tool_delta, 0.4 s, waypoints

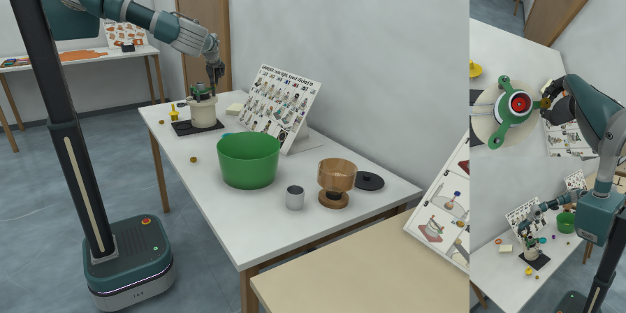R -114 396 1429, 0 100 -2, 14 2 99, 18, tips 14 32 124, 24 65 125, 5 63 124, -9 41 58, -21 40 52. Base. Camera 1333, -2 48 88, 100 4 0

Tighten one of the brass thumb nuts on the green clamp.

R500501500500500586485t504517494i498489497m500492497r499501499l500501499
